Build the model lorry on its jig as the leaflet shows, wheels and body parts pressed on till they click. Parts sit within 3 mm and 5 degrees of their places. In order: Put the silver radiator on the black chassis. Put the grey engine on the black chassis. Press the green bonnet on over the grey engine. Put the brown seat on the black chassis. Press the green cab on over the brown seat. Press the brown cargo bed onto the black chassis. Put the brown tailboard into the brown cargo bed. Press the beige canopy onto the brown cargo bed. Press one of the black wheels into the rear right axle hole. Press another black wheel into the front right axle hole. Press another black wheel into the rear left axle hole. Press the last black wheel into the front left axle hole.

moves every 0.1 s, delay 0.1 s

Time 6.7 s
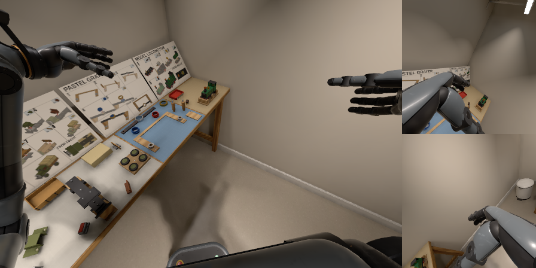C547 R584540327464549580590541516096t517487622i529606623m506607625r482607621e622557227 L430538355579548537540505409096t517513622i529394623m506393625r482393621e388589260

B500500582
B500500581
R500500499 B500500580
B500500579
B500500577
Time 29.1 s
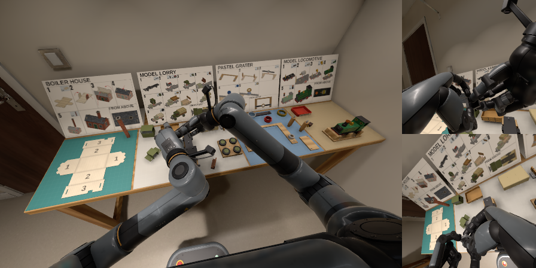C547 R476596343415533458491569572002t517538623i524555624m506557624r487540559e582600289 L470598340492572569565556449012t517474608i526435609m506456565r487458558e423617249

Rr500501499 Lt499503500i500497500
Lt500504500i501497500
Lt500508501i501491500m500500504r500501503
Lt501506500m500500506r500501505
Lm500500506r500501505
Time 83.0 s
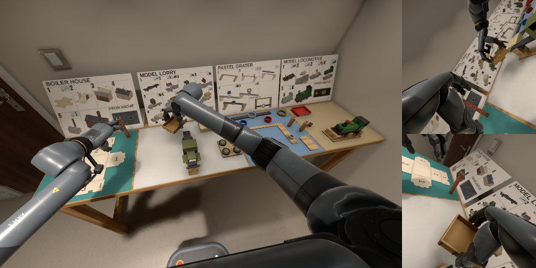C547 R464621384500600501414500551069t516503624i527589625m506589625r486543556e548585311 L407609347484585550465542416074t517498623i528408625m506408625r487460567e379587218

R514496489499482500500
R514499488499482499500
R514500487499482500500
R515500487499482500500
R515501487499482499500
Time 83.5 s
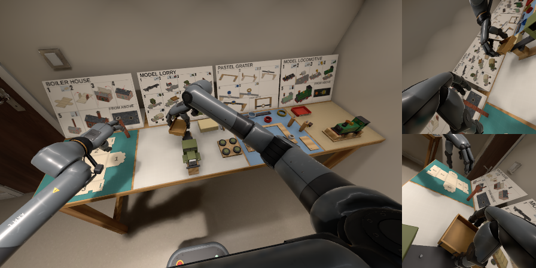C547 R472619378500600501402500518069t516503624i527589625m506589625r486543556e555584312 L407609347484585550465542416074t517498623i528408625m506408625r487460567e379587218

R515500488499482500500
R514500487500482500500
R514501487500483500500
R512506488499487500500
R508510490499491499500e506500499
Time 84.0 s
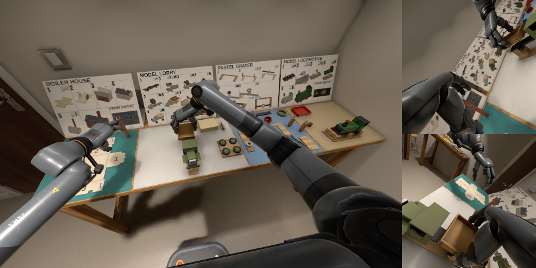C547 R479620371499600502401499485069t516503624i527589625m506589625r486543556e560584311 L407609347484585550465542416074t517498623i528408625m506408625r487460567e379587218

R504508494
hold
R500500499499500500500 L500499500
hold
R500500500
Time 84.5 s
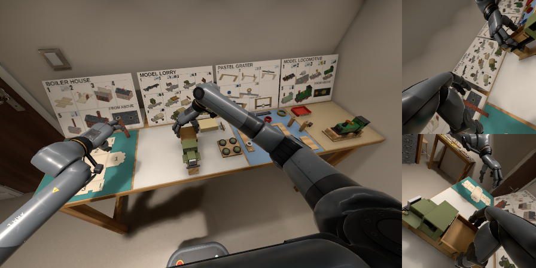C547 R481622368500600500402500479069t516503624i527589625m506589625r486543556e562584311 L407608347484585550465542416074t517498623i528408625m506408625r487460567e379586218

R498502500
R497503500499500500500
hold
hold
R500500499
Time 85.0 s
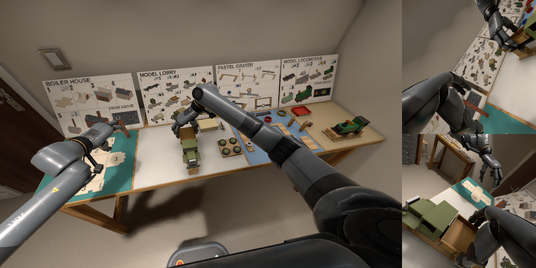C547 R480623368500600499402500479069t516503624i527589625m506589625r486543556e561584311 L407608347484585550465542416074t517498623i528408625m506408625r487460567e379586218

hold
R501500500t506546492 L501500500
hold
R500501500500501500500
R500503500
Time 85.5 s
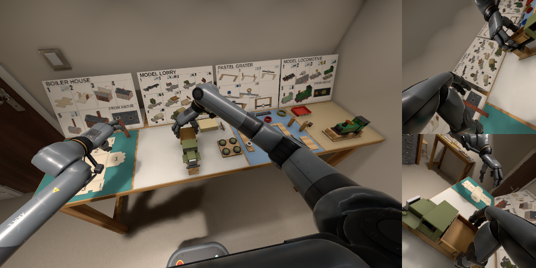C547 R480623368500600499402500479069t517503624i527589625m506589625r486543556e561584311 L407609347484585550465542416074t517498623i528408625m506408625r487460567e379587218

R500504499
R500505499
R500505500
R500505500 L499500500
hold
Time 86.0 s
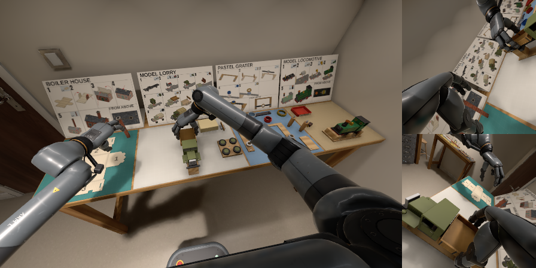C547 R480625368500600499402500480069t517503624i527589625m506589625r486543556e561585311 L407608347484585550465543416074t517498623i528408625m506408625r487460567e379587218

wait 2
R500504500
R500508500
R500511500
R500514500
R500516500t503546491
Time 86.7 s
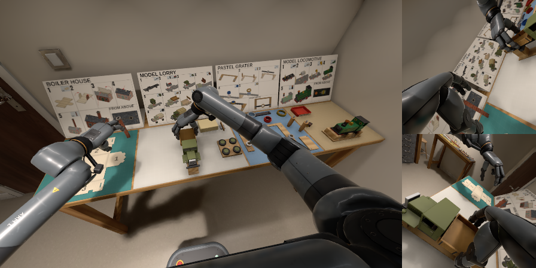C547 R480626369500600500402500480069t517503624i527589625m506589624r486543556e560585311 L407608347483585550465543416074t517498623i528408625m506408625r487460567e379587219

R500518500499500499500 L499502502500500500500
hold
R501516500
R501512501
R501507500
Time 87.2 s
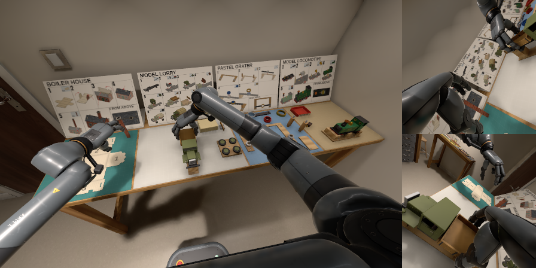C547 R479626369500600501402500480070t516502624i527588625m506588624r486543556e560585312 L407608347483585551465543417074t517498623i528408625m506408625r487460567e379587219

R501503500
R501500500 L500500502
R501498500
R501497500 L501500500
R501497500
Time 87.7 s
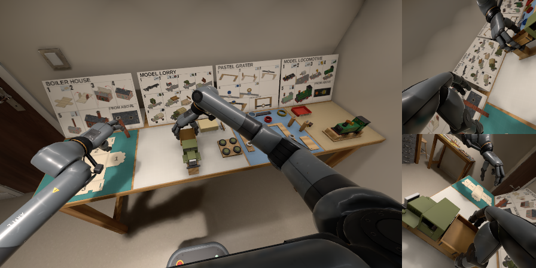C547 R480626368500600500402500480070t516502624i527588625m506588624r486543556e561585310 L407608347484585550465543416074t517498623i528408625m506408625r487460567e379587218

hold
hold
hold
R500501500t502536496i499482499m500484497
Rt500512500i500494500m500494499
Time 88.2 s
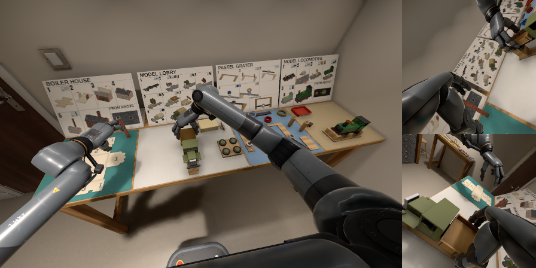C547 R480625368500600500402500480070t516502624i527588625m506588624r486543556e561585310 L407609347484585550465543416074t517498623i528408625m506408625r487460567e380587218

R500501500t500499500i500501500m500501500
R500499500t500499500i500501500m500501500
R501488500t500499500i500502500m500502500
R501479499t500499500i500502500m500502500
R500484499t500496500i500505500m500505500r500499502
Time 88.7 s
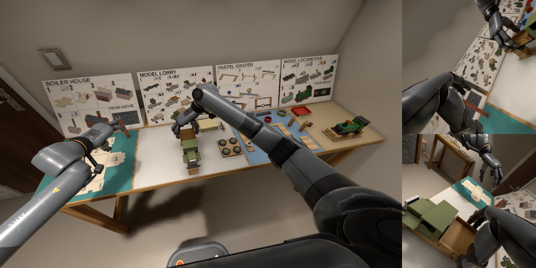C547 R480622368500600500402500480075t516500623i528591625m506591624r486543556e561584311 L407609347484585550465543416074t517498623i528408625m506408625r487460567e380587218

Rt500495500i501506500m500507500r500499505
Rt500497500m500505500r500499505
Rr500499505
R500500500500501500500t501504500i500497500m500496500r500498506 L501500501
R501496501500505500500t501509500i499491500m500491500 L510502509501498500500
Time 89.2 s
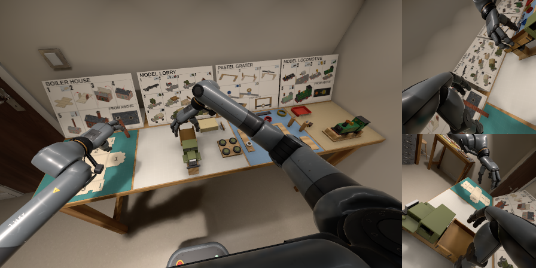C547 R480620368501600500402500480085t516495623i528597625m506597624r487541562e562583311 L407609347484585550465543416074t517498623i528408625m506408625r487460567e380587218

R503493502500510500500t500513500i499488500m500488500 L521506518502495500500
R506492504500514500500t500513500i499488500m500488500 L530509525503493500500
R508492506500517501500t500512500i499488500m500488500 L537510530503492500500
R510494507500519501500t500511500i499488500m500488500 L539510532504492501500
R511498507500519500500t500510500i499488500m500488500 L538510531504492501500
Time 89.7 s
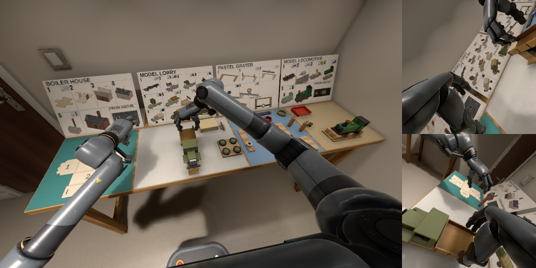C547 R483616370500600500400500504051t517513624i527580625m506580624r487540566e566584310 L421613360478583552475546415074t517498623i528408625m506408625r487460567e392603231

R510499507500518500500t500509500i499489500m500489500 L538510530504492500500
R510499508500518500500t500509500i499495500m500495500 L536510530504492500500
R511500509500518500500t500501500i500499500 L531509526503494501500
R512500508500518500500t501508498i499494498m500495498r500500499 L525507520503495501500
R511499508501518500500t500501500i500498500m500498500r500500501 L514504511502497500500
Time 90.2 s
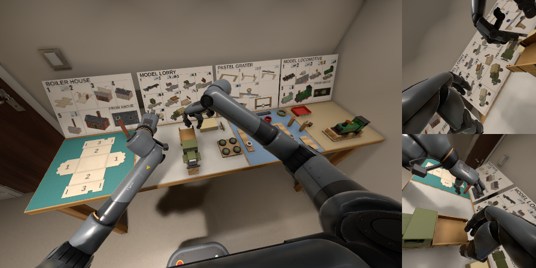C547 R489615375500600499408500539029t517523624i525569625m506569624r487540566e572587306 L439618375469579553487551415074t517498623i528408625m506408625r487460567e415614249

R511500508501518500500t500505499i500497499m500498499r500501500
R511500508500518500500t501517496i499492498m500493498r500501498
R511500508500518500500t500501500i500500501m500500501r500501500
R511500509500518500500t501510498i500496499m500495499r500500499
R512500509500518499500t499491503i500506502m500504502r500499502
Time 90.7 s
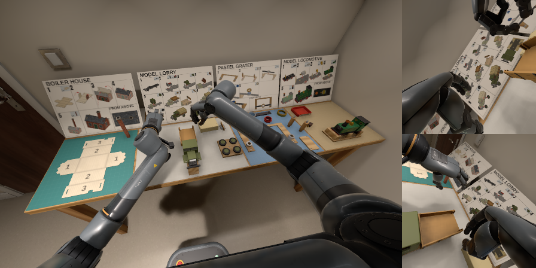C547 R496615380500600500427500568012t518534622i525562624m506563624r487541566e575590303 L442619377469579553488553416074t517498623i528408625m506408625r487460567e419615252

R512500508500518499500i500504501
R511500508501518500500t499492502
R512500509501518500500 L500500500
R513500509500518500500
R512500509500518500500
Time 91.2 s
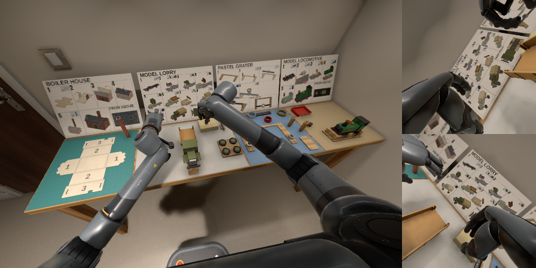C547 R502615385500600500455500589022t517527624i525566625m506566625r487540567e574592301 L442619377469579553488552416074t517498623i528408625m506408625r487460567e419615252

R511500508500518500500
R511500508500518500500e497499502
R512500509500518499500
R512500509500518499500
R511500508501518500500
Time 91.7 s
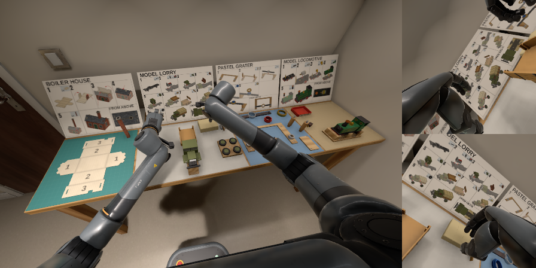C547 R509615390500600499489501599023t517527624i525566625m506566625r487540567e572593302 L442619377469579553488553416074t517498623i528408625m506408625r487460567e419615252

R511501508501519500500
R511502508500519500500
R509504508500518500500
R508507507500518499500
R508508507500518499500
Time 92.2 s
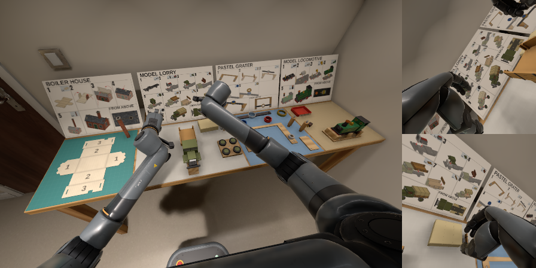C547 R515617394500600500524500597023t517527624i525566625m506566625r487540567e567593303 L442619377469579553488552416074t517498623i528408625m506408625r487460567e419615252

R508509507500518500500
R508510506500518500500
R508511505500518500500
R508511506501518500500
R508511506501518499500
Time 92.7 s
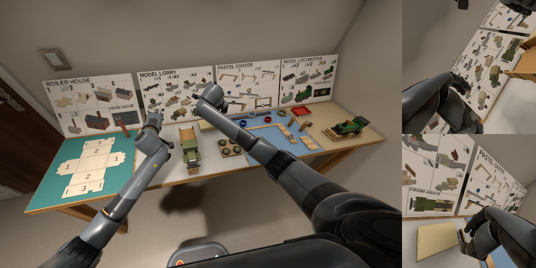C547 R519623397500600500556500583023t517527624i525566625m506566625r487540567e559593305 L442619377469579553488552416074t517498623i528408625m506408625r487460567e419615252

R507510506500518499500
R508510506500518500500
R508511506500518500500e486492507
R508511506500518500500 Le496499501
R508510506500518500500
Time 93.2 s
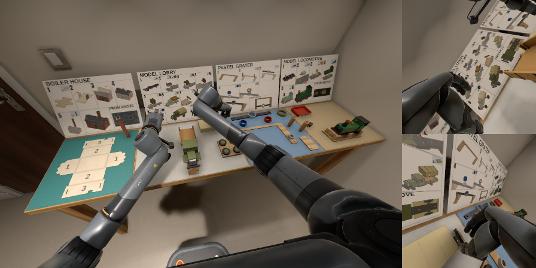C547 R524629401500600500581500558023t517527624i525566625m506566625r487540567e551590308 L442619377469579553488552416074t517498623i528408625m506408625r487460567e419615252

R508510506500518500500
R508510506501518500500
R507511506501517500500
R505514505500514500500
R503515503500509500500
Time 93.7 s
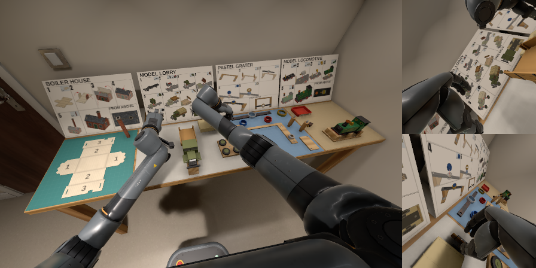C547 R528635404500600500596500528023t517527624i525566625m506566625r487540567e539583312 L442618377469579553488553416074t517498623i528408625m506408625r487460567e418614252

R502510501500504499500
hold
hold
hold
R501500500
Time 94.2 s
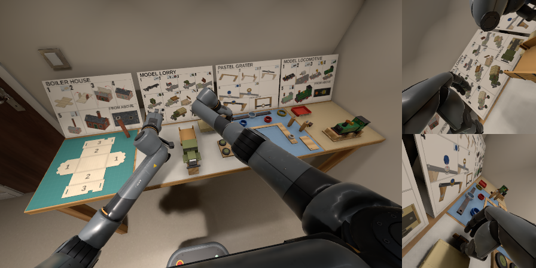C547 R529638404501600500598499522023t517527624i525566625m506566625r487540567e532578313 L442618377469579553488553416074t517498623i528408625m506408625r487460567e418614252

hold
L499500500
L498500499
hold
L500499500
hold
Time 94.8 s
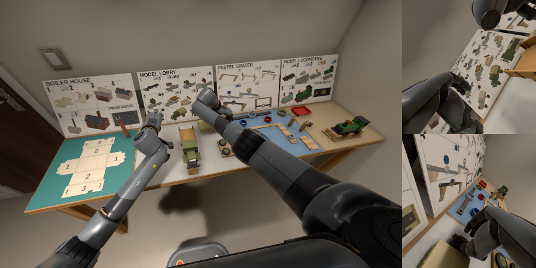C547 R529638404501600500598499522023t517527624i525566625m506566625r487540567e533578313 L441619377469579553488552416074t517498623i528408625m506408625r487460567e418614252

R500501500t500504500i500496500m500497500
R500508498500501501500t501506499i500496499m500498499r500500499
R501515495499501501500t501515496i499492498m500493498r500500498
R501511496t500503499i500497499m500498499r500500499
R500504499t501508498i500495499m500496499r500500498
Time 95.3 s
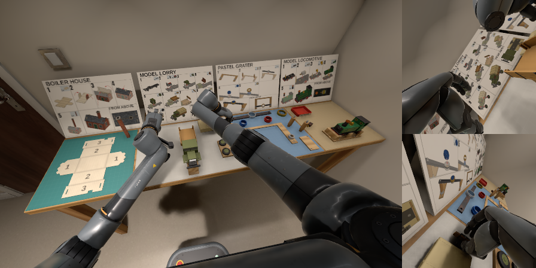C547 R529642403500600499598500521012t517534623i525562624m506563624r487540566e532579312 L441618377469579553488553416074t517498623i528408625m506408625r487460567e418614252

Rt499493502i500503501m500502501r500500501
hold
Rm500502501
Rt500497501
hold
